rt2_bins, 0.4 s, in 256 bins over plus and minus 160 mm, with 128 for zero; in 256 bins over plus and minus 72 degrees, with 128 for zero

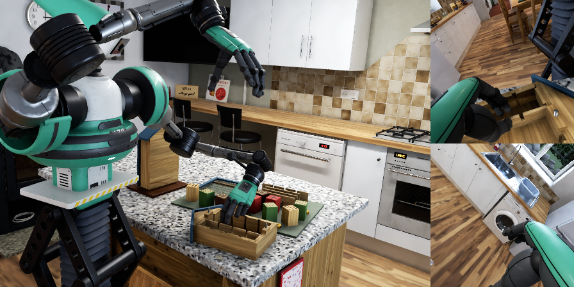R 431 7 525, 0 0 -100, 100 0 0, 96, tips 15 -12 123, 21 106 124, 4 106 125, -13 107 122, -28 104 102. L 306 282 80, -28 -9 -95, -8 99 -7, 8, tips 15 -35 124, 24 -58 126, 6 -58 125, -10 -43 56, -22 -42 51. Base. Camera 797 -815 608, -43 87 -23, 89 45 5

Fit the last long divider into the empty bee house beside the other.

0 128 128 128 128 128 128 0 128 128 128 128 128 128 128 128 128 128 128 128 128 128 128 147 151 151 133 128 157 222 128 128 128 128 127 128 128 127 128 128 130 133 129 131 133 128 128 128
